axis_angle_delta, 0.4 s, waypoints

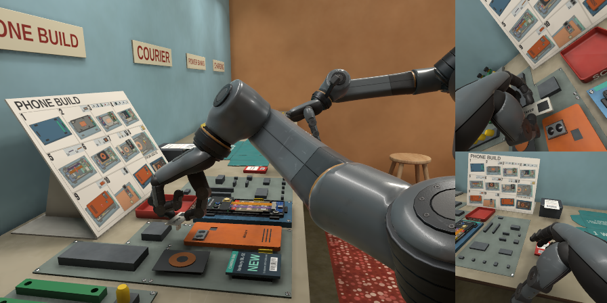R 455 -326 910, 4 52 -85, 100 -8 0, 96, tips 17 -13 122, 29 106 123, 6 107 125, -18 107 121. L 629 150 850, 1 8 -100, -97 -24 -3, 8, tips 17 -28 108, 25 -62 109, 6 -44 70, -13 -41 62. Base. Camera 404 633 1083, 26 -94 -21, -97 -26 -3

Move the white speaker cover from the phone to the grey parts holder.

right position: 0.0 0.0 0.0; thumb: 0.0 0.0 0.0; index: 0.0 0.0 0.0
left position: 5.5 6.0 -1.4; rotation: 0.71 -0.65 0.26 0.4; gripper: 0.0; thumb: 0.1 -0.4 -0.2; index: -0.1 0.5 -0.2; middle: 0.0 0.0 0.0; ring: 0.0 0.1 0.2
base: 0.0 0.0 0.0
